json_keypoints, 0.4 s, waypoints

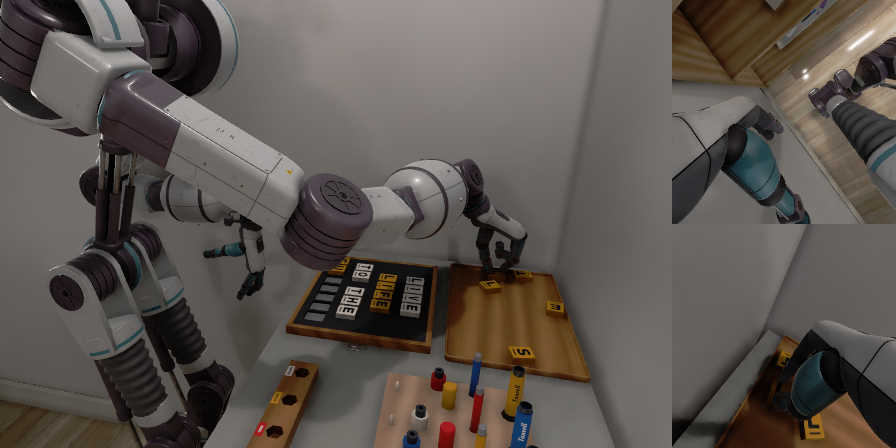R 756 263 860, -1 11 -99, 100 8 0, 5, tips 21 39 153, 24 76 155, 9 54 82. L 61 233 768, -77 10 -62, -63 -2 78, 119, tips 21 14 152, 30 -130 154, 6 -130 154. Base. Camera 603 -848 1374, -20 91 -36, 98 22 1
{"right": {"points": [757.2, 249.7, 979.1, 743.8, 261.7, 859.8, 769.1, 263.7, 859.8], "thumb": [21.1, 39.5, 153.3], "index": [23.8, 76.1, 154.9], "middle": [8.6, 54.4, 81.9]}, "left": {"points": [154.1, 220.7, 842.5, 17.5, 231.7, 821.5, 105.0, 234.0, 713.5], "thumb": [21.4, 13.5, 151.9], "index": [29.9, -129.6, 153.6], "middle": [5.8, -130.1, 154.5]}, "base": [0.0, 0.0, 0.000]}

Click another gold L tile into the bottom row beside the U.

{"right": {"points": [746.3, 245.7, 1004.4, 735.7, 257.7, 885.0, 755.6, 259.3, 885.1], "thumb": [23.2, 56.6, 148.2], "index": [26.5, 58.8, 149.0], "middle": [8.6, 54.9, 79.1]}, "left": {"points": [153.8, 220.5, 843.3, 17.3, 231.7, 821.4, 105.6, 234.0, 714.0], "thumb": [21.3, 13.5, 151.9]}, "base": [0.2, 0.0, 0.000]}
